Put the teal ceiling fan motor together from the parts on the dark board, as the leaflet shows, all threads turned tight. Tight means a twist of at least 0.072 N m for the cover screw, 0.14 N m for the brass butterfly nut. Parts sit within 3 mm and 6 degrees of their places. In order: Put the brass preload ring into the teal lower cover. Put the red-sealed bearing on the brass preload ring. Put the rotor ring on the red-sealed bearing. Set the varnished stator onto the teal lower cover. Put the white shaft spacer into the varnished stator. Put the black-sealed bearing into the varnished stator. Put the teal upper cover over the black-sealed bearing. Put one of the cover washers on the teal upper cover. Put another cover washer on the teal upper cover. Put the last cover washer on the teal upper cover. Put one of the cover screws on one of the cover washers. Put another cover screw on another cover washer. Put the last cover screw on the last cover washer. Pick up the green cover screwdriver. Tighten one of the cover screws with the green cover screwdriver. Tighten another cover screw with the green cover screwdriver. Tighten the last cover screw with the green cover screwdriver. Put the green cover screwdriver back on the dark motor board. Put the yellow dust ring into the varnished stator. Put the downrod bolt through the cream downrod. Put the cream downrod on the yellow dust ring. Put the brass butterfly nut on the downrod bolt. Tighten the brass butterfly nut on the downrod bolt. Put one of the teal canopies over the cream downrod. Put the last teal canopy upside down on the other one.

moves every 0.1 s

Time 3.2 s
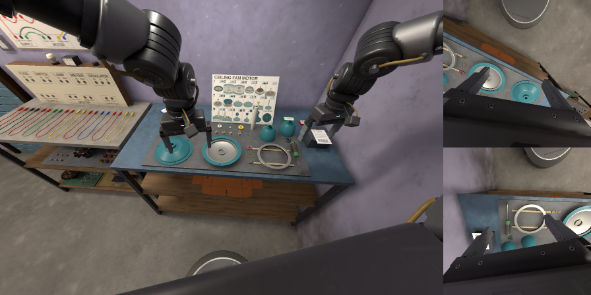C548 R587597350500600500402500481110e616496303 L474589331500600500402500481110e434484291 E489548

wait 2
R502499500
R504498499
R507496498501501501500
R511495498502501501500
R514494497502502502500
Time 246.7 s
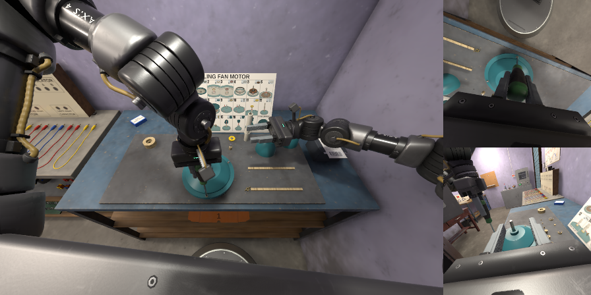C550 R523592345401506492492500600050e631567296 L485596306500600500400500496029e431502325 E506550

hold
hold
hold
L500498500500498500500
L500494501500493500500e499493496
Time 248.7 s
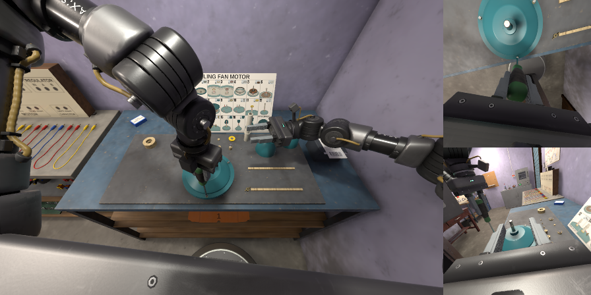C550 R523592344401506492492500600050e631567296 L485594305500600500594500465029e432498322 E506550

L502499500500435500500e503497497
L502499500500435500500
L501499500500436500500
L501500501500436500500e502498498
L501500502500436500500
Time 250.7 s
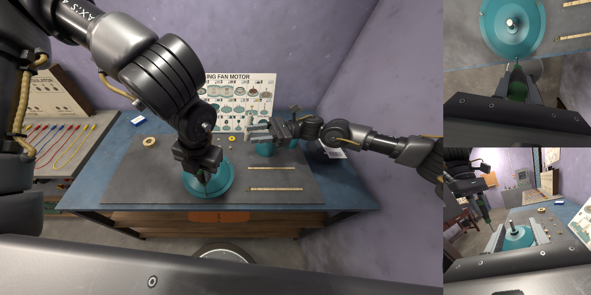C550 R523592344401506492492500600050e631567296 L485596305500600500588500452029e432499323 E506550

L498502501500566500500
L498502501500566500500e498504502
L498502502500566500500
L499502502500566500500
L499502502500566500500e499503502
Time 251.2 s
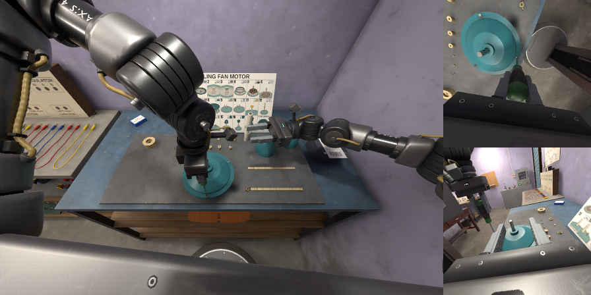C550 R523592345401506492492500600050e631567296 L484596305500600500499500400029e431501324 E506550

L500502502500566500500
L500501502500566500500
L501501501500566500500
L501501501500567500500e500503502
L501501501500566500500
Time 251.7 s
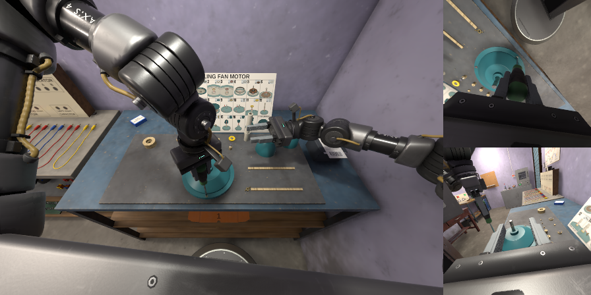C550 R523592344401506492492500600050e631567296 L485596306500600500411500454029e431502325 E506550

L501501501500562500500
L501501500500541500500
L500501500500519500500
hold
hold
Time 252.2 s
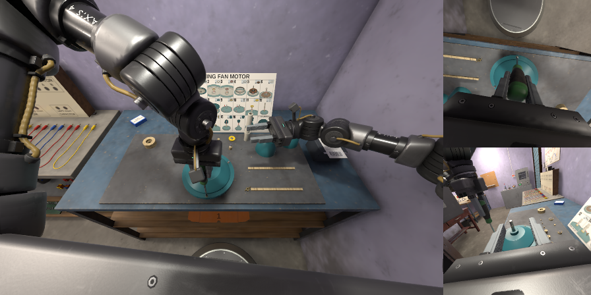C550 R523592344401506492492500600050e631567296 L485596306500600500401500510029e431503325 E506550

hold
L500497500500499500500
L499494500500493500500e498493496
L499494500500473500500e497492496
L498497500500452500500e498494497
L498499499500439500500
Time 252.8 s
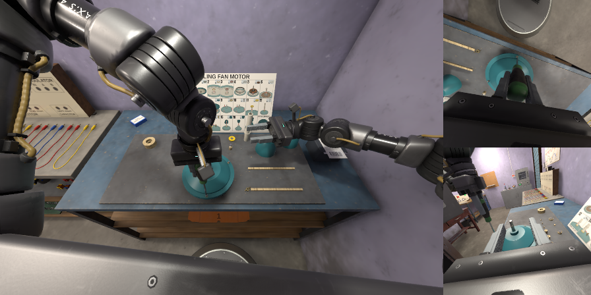C550 R523592344401506492492500600050e631567296 L485594306500600500402500479029e431501324 E506550

L498500499500437500500
L499500499500436499500e499498498
L499500498500435499500
L500499498500435500500
L500499498500435500500e502496497
